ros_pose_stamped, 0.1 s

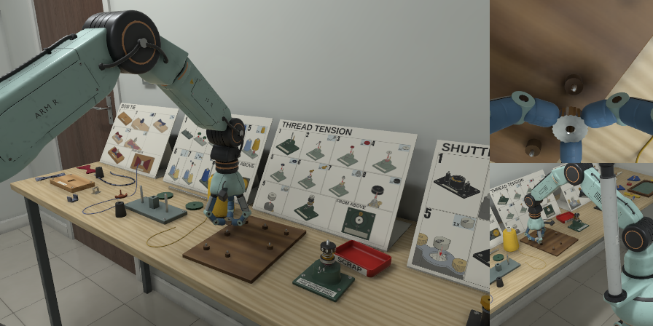R 551 141 33, 0 0 -100, -26 97 0, 22, tips 0 -20 132, 16 9 132, -17 9 132. Camera 20 -565 459, 62 74 -28, 76 -65 -2
pose: {position: {x: 0.5510, y: 0.1412, z: 0.0327}, orientation: {x: 0.132, y: -0.991, z: 0.000, w: 0.002}}
gripper: {position: 0.0219}
thumb: {thumb_x: 0.0000, thumb_y: -0.0196, thumb_z: 0.1317}
index: {index_x: 0.0156, index_y: 0.0092, index_z: 0.1316}
middle: {middle_x: -0.0166, middle_y: 0.0093, middle_z: 0.1319}

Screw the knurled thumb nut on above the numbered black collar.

pose: {position: {x: 0.5529, y: 0.1188, z: 0.0662}, orientation: {x: 0.156, y: -0.988, z: 0.000, w: 0.002}}
gripper: {position: 0.0069}
thumb: {thumb_x: 0.0000, thumb_y: -0.0160, thumb_z: 0.1302}
index: {index_x: 0.0100, index_y: 0.0061, index_z: 0.1285}
middle: {middle_x: -0.0112, middle_y: 0.0067, middle_z: 0.1285}
